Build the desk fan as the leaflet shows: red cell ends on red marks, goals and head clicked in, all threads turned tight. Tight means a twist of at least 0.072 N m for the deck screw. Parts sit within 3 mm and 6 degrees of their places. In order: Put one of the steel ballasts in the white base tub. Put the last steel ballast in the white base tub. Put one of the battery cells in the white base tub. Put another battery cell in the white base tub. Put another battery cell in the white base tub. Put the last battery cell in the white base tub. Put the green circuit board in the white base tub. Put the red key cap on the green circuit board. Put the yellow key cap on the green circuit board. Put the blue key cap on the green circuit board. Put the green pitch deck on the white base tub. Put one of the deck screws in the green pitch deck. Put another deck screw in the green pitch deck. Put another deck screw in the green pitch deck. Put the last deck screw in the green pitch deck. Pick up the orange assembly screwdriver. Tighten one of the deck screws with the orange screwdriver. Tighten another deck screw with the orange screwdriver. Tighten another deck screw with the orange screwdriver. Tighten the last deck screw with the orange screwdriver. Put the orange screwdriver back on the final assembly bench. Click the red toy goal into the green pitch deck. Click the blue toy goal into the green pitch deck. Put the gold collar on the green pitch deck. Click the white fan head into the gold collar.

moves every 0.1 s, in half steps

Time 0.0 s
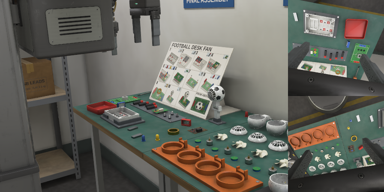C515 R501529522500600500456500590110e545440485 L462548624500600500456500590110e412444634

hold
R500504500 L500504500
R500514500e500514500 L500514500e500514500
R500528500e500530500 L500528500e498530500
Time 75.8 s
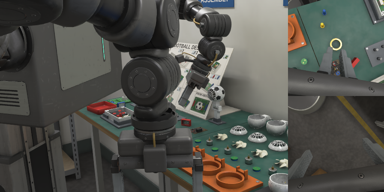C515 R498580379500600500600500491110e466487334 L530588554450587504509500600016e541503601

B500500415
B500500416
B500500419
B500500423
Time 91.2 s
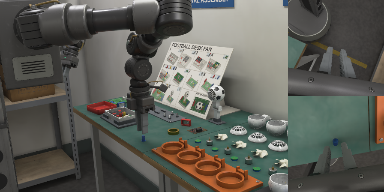C515 R493607544500600500549500413024e519507498 L393588686464587466432500573016e365504726

hold
hold
hold
R502512500
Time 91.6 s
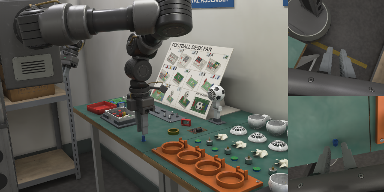C515 R493607544500600500549500413024e519508498 L393588686464587466432500573016e365504726

R502522502
R502526502
R500520502
R500512500
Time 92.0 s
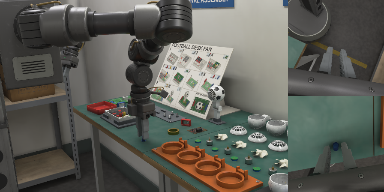C515 R493612544500600500549500413024e520512499 L393588687464587466432500573016e365504726

R500504500502500500485
hold
R500500500500500500500
hold
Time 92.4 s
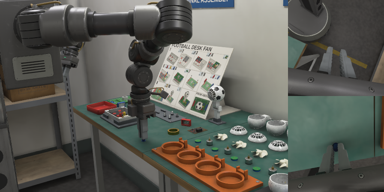C515 R493612544500600500550500413010e519513498 L393588686464587466432500573016e365504726

R500498500
R500484502
R497464506500500500497
R492438527
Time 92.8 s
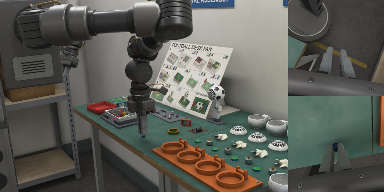C515 R493607545500600500549500413009e520510499 L393588686463587466432500573016e365504726

R485424555
R476434594e498438607
R466458621e492458638
R462482634e485482649
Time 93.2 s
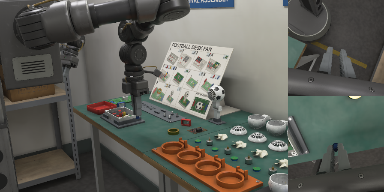C515 R487596565500600500550500413009e519499517 L393588687463587466432500573016e365504726

R462494638e475496644
R463502632e469504631
R465506627e462510620
R470514609e463514600
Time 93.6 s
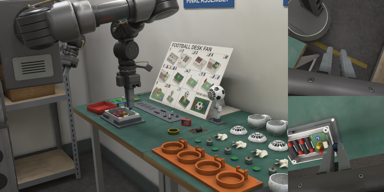C515 R480597591500600500549500413009e513499545 L393588687463587466432500573016e365504726

R477522586e470522575
R486528549
R495528520
R500518502
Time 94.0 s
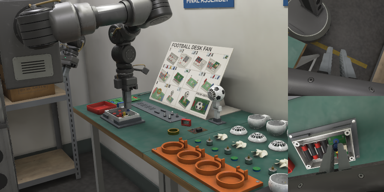C515 R478602600500600500549500413009e509504556 L393588687464587466432500573016e365504726

hold
R500500500
hold
hold
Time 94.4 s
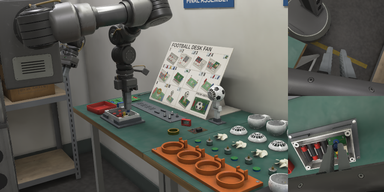C515 R478602600500600500549500413009e509505556 L393588687464587466432500573016e365504726

R502506500
R502512500
R500514500
R500514500
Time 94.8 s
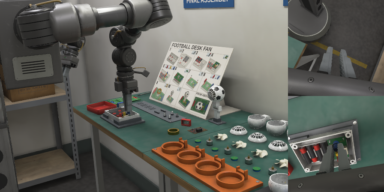C515 R478604600500600500550500413009e509506557 L393588687464587466432500573016e365504726

R500514500
R500512498
R500508498
hold
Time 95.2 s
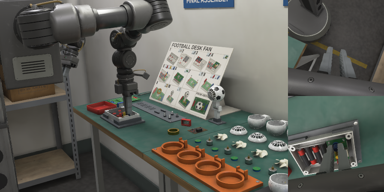C515 R478606600500600500549500413009e509508557 L393588687464587466432500573016e365504726

R500500500
hold
hold
R500500500500500500506
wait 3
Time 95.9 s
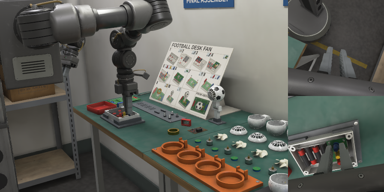C515 R478606600500600500549500413015e509508557 L393588687464587466432500573016e365504726

R500492500 L508500499500502500520
R500478498 L521502497500504500500
R506456487 L537504497502518498500
R516438468 L547506498502540496500
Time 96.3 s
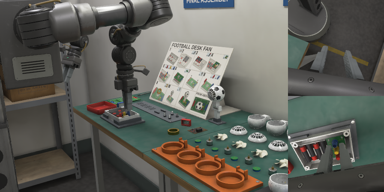C515 R479601599500600500549500413015e509505556 L398588686462587470438500579036e372501727

R530430437 L551506498503562494500
R547436403e534440395 L549506498503578492500
R554448382e535450371 L544506500503584490500
R559458372e529460356 L542504501501588490500e613474470
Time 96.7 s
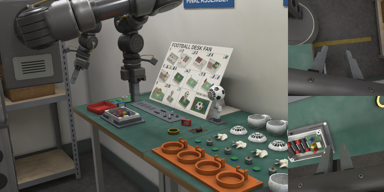C515 R488588580500600501549500413015e515493536 L407590686456590494487500599036e397494724

R557466374e519470351 L542504503501586490500e599480468
R556468376e507474350 L544506506499586490500e587486467
R551472390e497480365 L544506504497586492500
R545476405 L544506502495588491500
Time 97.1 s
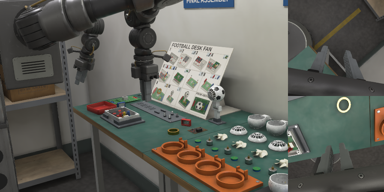C515 R499582556500600501550501413015e517488507 L416591687466592518547500588036e415491717

R534482428 L546506502495588491500
R522488452 L546506500495586493500e543494477
R511494475 L546506500493586493500e533484476
R505498491 L549506498493586495500e520486486
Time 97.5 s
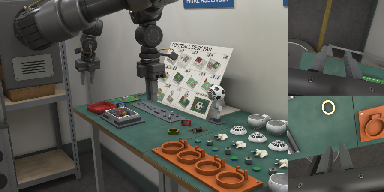C515 R503580547500600500549500413015e515487493 L425592687483594528585500552036e424490713

L547506496490586497500e502492496
L547506494490588499500e489502507
L545504494490588499500e472510517
L545506492490586499500e456526529
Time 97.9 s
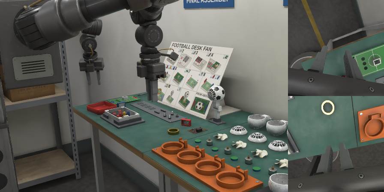C515 R503580547500600500549500413015e515487492 L435593685503597526599501486036e422490713

L545506492492588501500e447530535
L544506490492588503500e448528532
L542506489491588505500e453522524
L542504489493590505500
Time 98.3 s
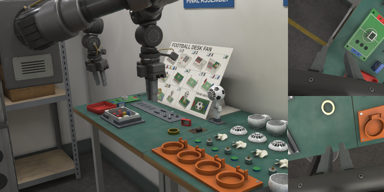C515 R503580547500600500549500413015e515487493 L444595683513598515574500432036e413495719

L542504489495590505500
L540504489495588507500
L539506491495588509500
L539506493497588510500
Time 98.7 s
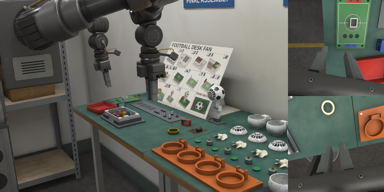C515 R503580547500600500549500413015e515487493 L452596682513599503521500402036e409498721

L537506491499588508500
L537508491501590508500
L537508493501588508500
L537510493503588508500
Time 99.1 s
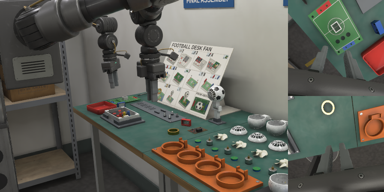C515 R503580547500600500549500413015e515487493 L460597680506600497461500408036e415500719

L537512495505586507500e554492473
L539516495505584507500
L539520495505574505500
L537528495505556505500
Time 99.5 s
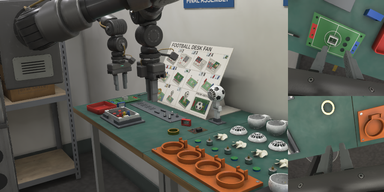C515 R503580547500600500549500413015e515487493 L468601679501600499419500442036e426499713

L527532497504536502500
L514532500502518500500
L504524501e504524501
R498498500
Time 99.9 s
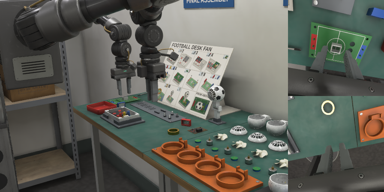C515 R503580547500600500549500413015e515487493 L470607679500600500412500452036e431503710

hold
L500498500500500500500
hold
L500502500
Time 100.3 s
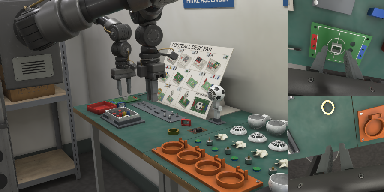C515 R503580547500600500549500413015e515487492 L471607679500600500412500452036e431504711

L500514500
L498526500
L498528500
L500522500
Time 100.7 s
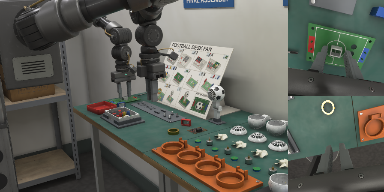C515 R503580547500600500549500413015e515487492 L470611679500600500413500452036e432507710

L500512500
L500506500500500500482
hold
R500500500
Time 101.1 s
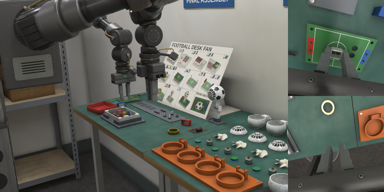C515 R503580547500600500549500413015e515487492 L470612679500600500413500451023e432508710

hold
L500496500
L500484500498500500494
L501466496500498500500
L501444480500488500500
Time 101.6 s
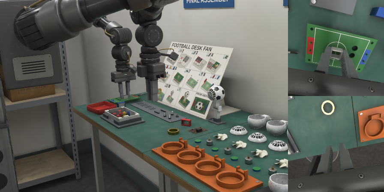C515 R503580547500600500549500413015e515487492 L470609678500600500413500451022e431506711

L499430460500474500500
L500436436500454500500
L501452417500440500500
L500476407500436502500e554486455
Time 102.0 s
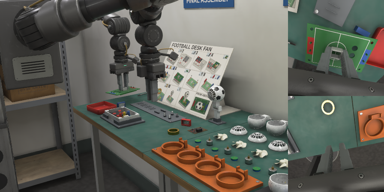C515 R503580547500600500549500413015e515487492 L470597667500600500430500429022e435500707

L501488401500434502500e561492447
L501496399500432500500e564500442
L501498401500432500500
L499498401500432500500
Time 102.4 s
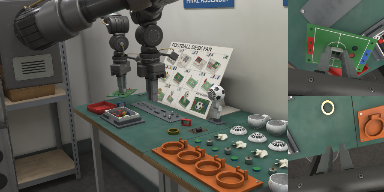C515 R503580547500600500549500413015e515487493 L471596647500600500469500405022e448499696

L499500401500432500500
L499500401498434500500
L499500399498432500500
L501500401500434500500
